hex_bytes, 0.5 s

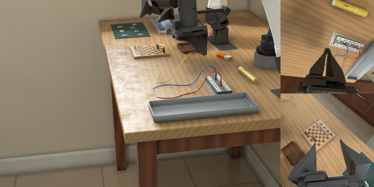R 22 422 1772, -43 68 -59, -89 -19 42, 75. L 183 452 1411, 7 100 -4, 24 -6 -97, 7. Camera 1336, -2 38 92, 100 4 0

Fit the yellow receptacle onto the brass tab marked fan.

80080080080080080000096BA0081E7861CF931FFF
